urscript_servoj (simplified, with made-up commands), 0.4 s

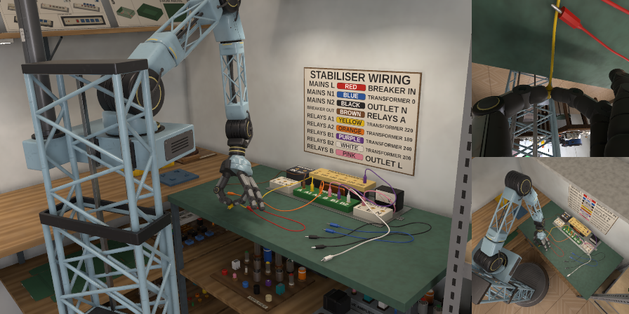R joints 7 54 -3 125 -15 28 98, 401 -108 898, -47 -10 -88, -1 -99 12, 3, tips 0 -16 159, 30 100 174, 0 11 161, -30 99 175. Torso joints 705. Camera -857 -792 1505, 85 45 -29, 45 -89 -5
servoj([0.1147, 0.9497, -0.0595, 2.1856, -0.2661, 0.4920, 1.7161])
rq_move(249)
set_thumb([0.000, -0.016, 0.159])
set_index([0.030, 0.100, 0.174])
set_middle([0.000, 0.011, 0.161])
set_ring([-0.030, 0.099, 0.175])
set_torso([0.705])

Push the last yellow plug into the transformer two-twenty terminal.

servoj([0.1144, 0.9480, -0.0587, 2.1863, -0.2651, 0.4950, 1.7161])
rq_move(255)
set_thumb([0.000, -0.007, 0.154])
set_index([0.030, 0.096, 0.176])
set_middle([0.000, -0.003, 0.154])
set_ring([-0.030, 0.098, 0.175])
